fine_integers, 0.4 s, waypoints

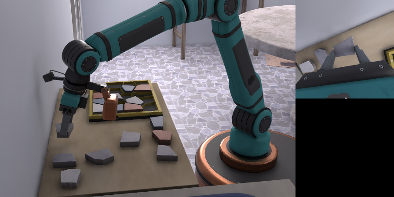R 778 467 869, 28 -1 -96, -4 -100 0, 61. Camera 548 1505 1423, -2 -91 -41, -100 2 -1
77818,46735,86890,31053,-633,4358,6056

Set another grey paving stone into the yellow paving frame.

75326,34801,87992,29318,-8143,4103,5630
